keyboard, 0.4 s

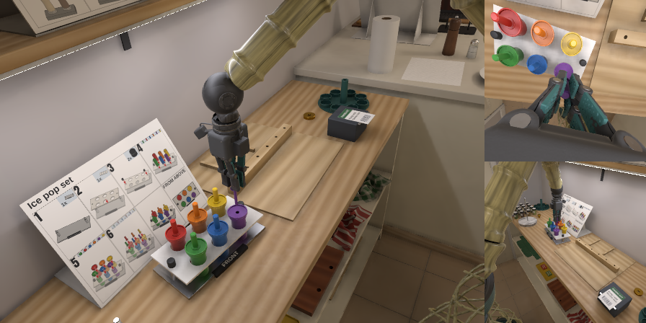R -68 556 715, 0 100 1, 65 0 76, 8. Base. Camera 1616, -5 58 82, 100 8 0

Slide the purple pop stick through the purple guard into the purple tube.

> f4 s3 x8
